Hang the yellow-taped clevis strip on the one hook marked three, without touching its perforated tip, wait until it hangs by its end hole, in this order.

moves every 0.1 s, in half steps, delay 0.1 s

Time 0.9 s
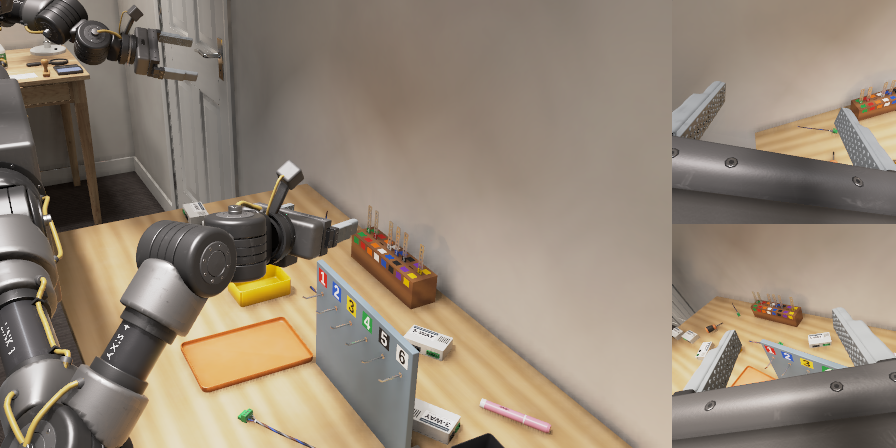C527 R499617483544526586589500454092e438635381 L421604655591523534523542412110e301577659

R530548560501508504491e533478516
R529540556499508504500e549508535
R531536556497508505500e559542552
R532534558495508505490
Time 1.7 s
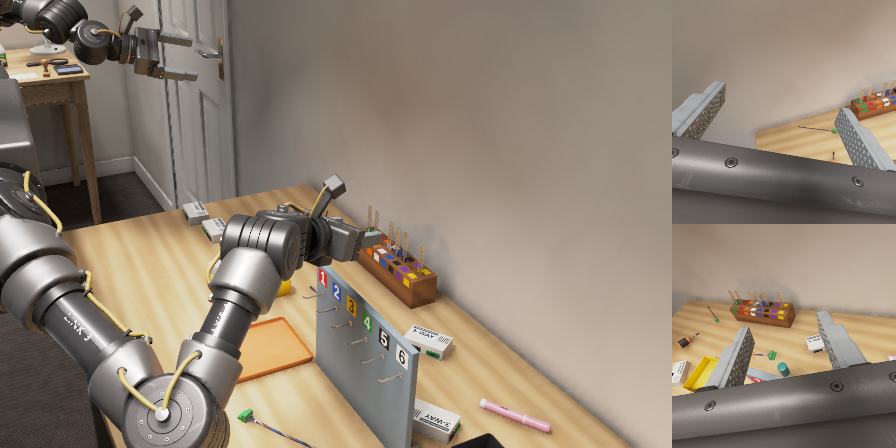C527 R513635510552535578582504443064e460642402 L421604655591523534523542412110e301577659

R543534590485514512500
R542534588485516512490
R540538587485516512500
R538542587485516514491e542474611
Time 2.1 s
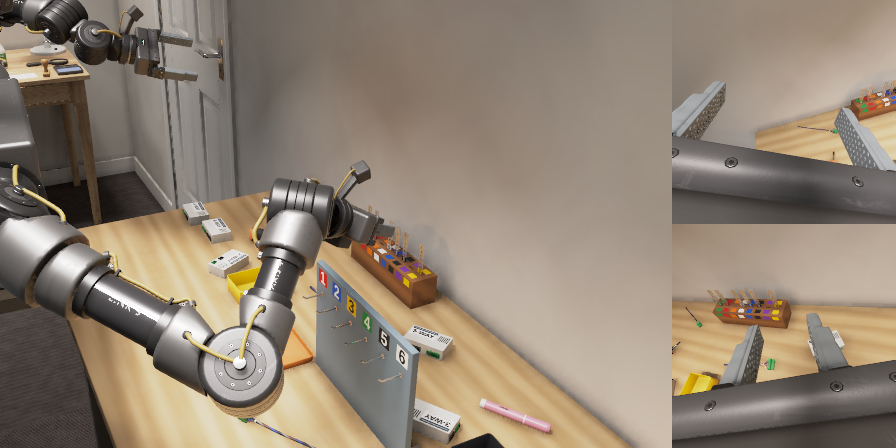C527 R523642530555547569576506435045e475643428 L421604655591523534523542412110e301577659

R535548584485516514500e533470601
R534552582485518512490e524478607
R531558579485518512500e513490612
R529560577485516514500
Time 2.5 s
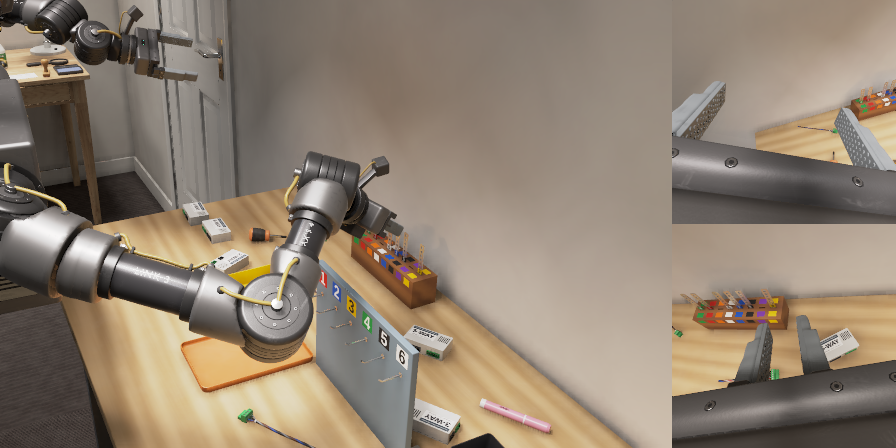C527 R530653548557560556567505426026e482638451 L421604655591523534523542412110e301577659

R526566576485516514500
R523570572487518512500
R520572567488518509500
R516572562490516509500
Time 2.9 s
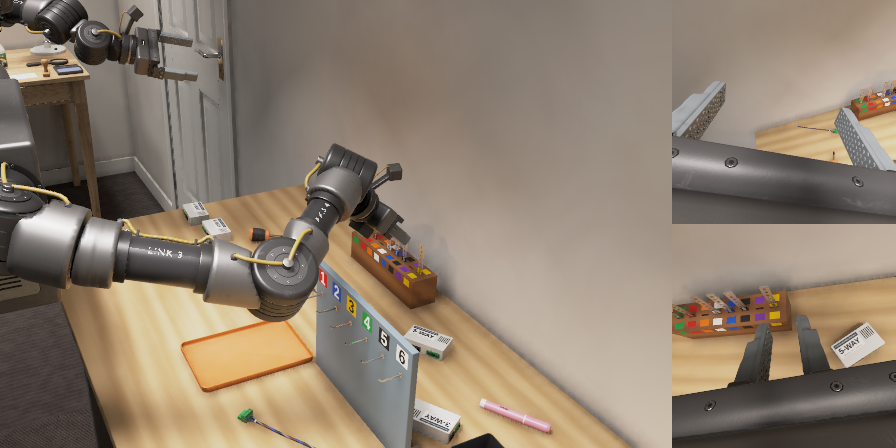C527 R535667564557570543558503418026e483637473 L421604655591523534523542412110e301577659

R513562550491512506500
R510554539493510506500
R507540527497508503500
R505528517499506502500
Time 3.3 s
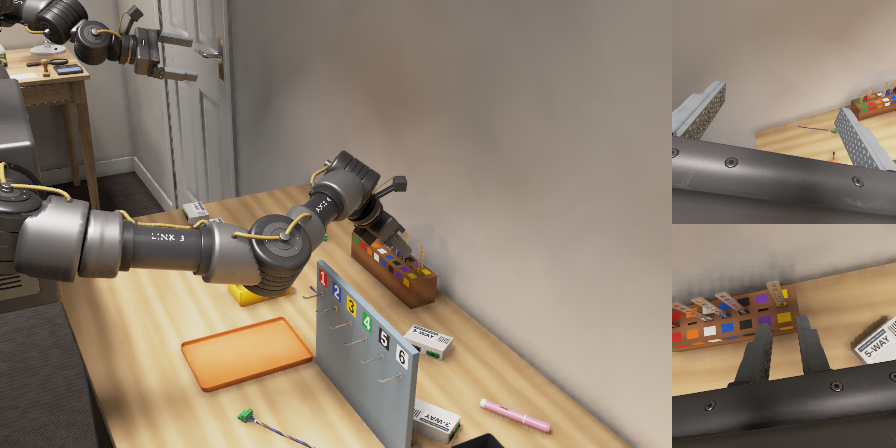C527 R538679574556576533551500414026e479636490 L421604655591523534523542412110e301577659

R504514507
hold
hold
R499502498500500500495
R504508501
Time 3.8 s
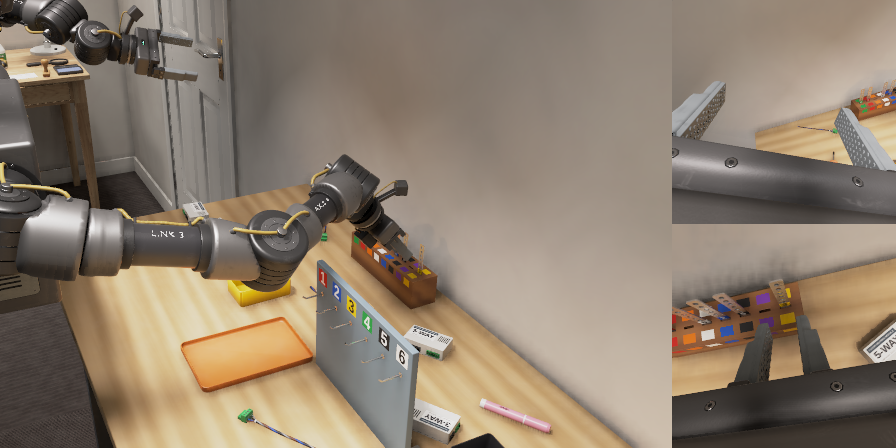C527 R538682576556576532549500413026e478637493 L421604655591523534523542412110e301577659

R510518506
R515530509
R522538511
R524540512
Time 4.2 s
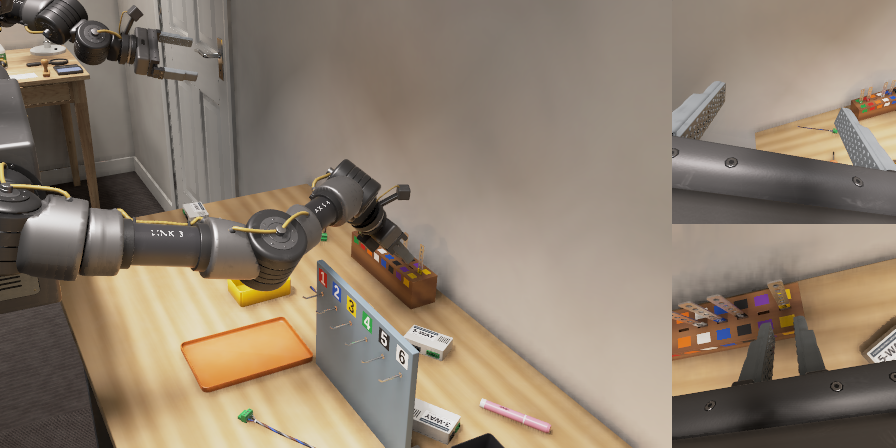C527 R540686577556576532549500413021e477637495 L421604655591523534523542412110e301577659

R523534515
R522526513
R520518511
R517512508
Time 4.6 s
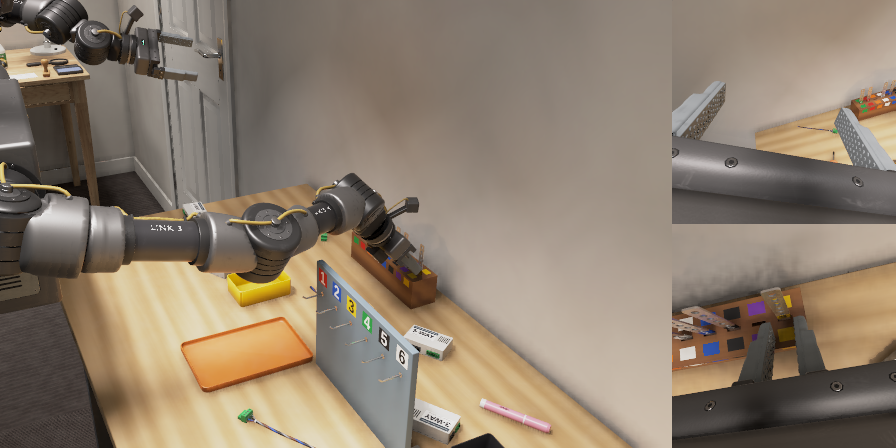C527 R545693579556576532549500413021e474637502 L421604655591523534523542412110e301577659

R512508507
R507504504
hold
hold
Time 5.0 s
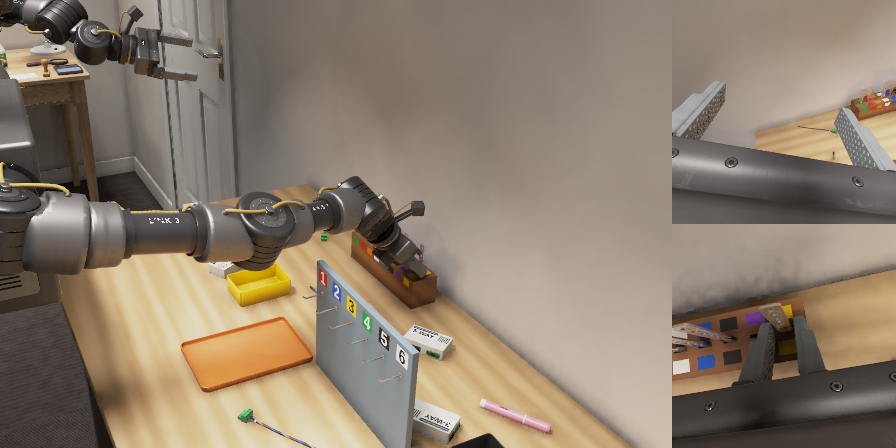C527 R548695581556576532549500413021e471635507 L421604655591523534523542412110e301577659

R499500498500500500479
hold
hold
hold
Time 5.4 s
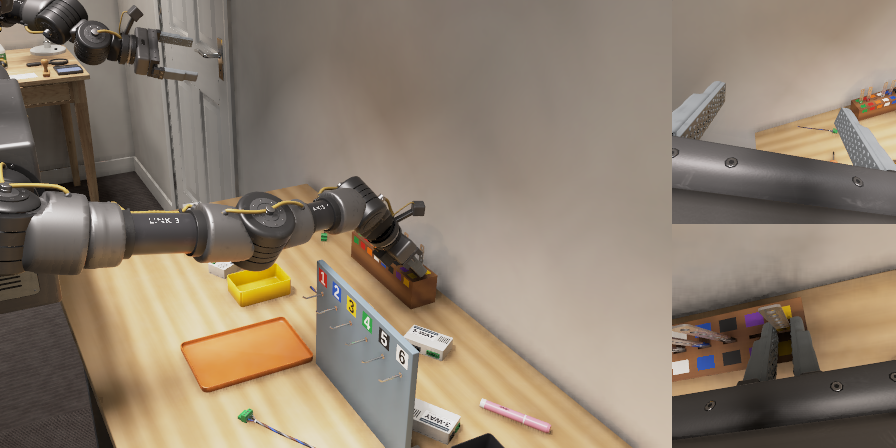C527 R548695581556576532549500413013e471635507 L421604655591523534523542412110e301577659

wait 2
R500498500 L500496500
R500490500e500492500 L500488500e500488500
R500476500e500478500 L500476500e500476500
R498462501e500466500 L499464498e500464500
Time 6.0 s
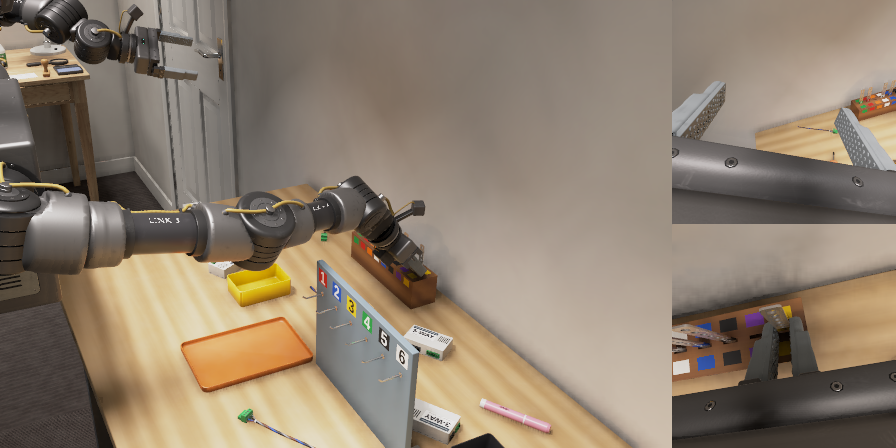C527 R548694581556576532549500413013e471635507 L421603655591523534523541412110e300576659

R498452501e501460498 L499454498e499456498
R499450498e501456498 L499450498e499452496
R499452498e501456498 L500452500e499452496
R500456500e500458500 L500456500e500456500
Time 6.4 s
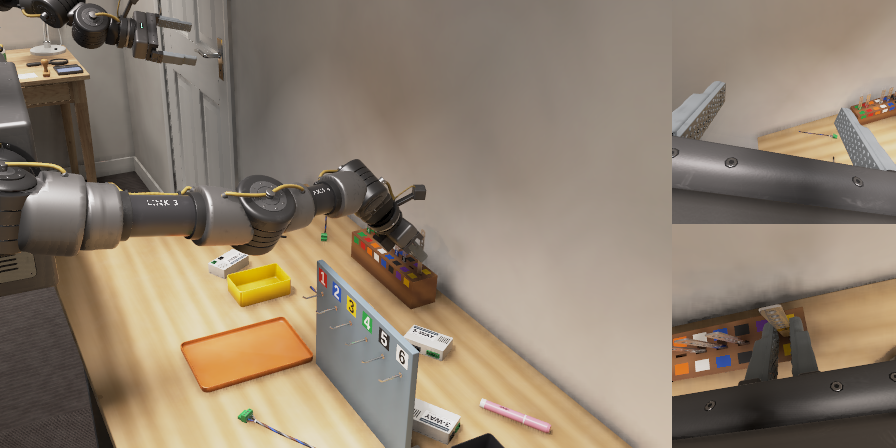C527 R548685581556576532549500413013e472626507 L421594655591523534523542412110e300567658

R500460500e498458501 L500460500e501460502
R500456500e500456500 L500456500e500456500
R500454500e500456500 L499454498e499456498
R499458498e500458500 L499458498e500460500
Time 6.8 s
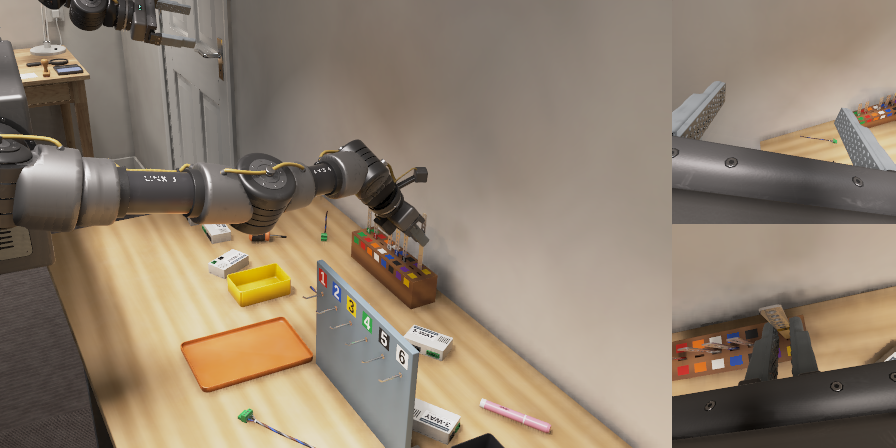C527 R548674581556576532549500413013e472615507 L421583656591523534523542412110e300555658

R499460498e500458500 L499460498e500460500
R500460500e500460500 L500460500e500460500
R500462500e498462501 L500462500e500462500
R500460500e498460501 L500462500e500462500
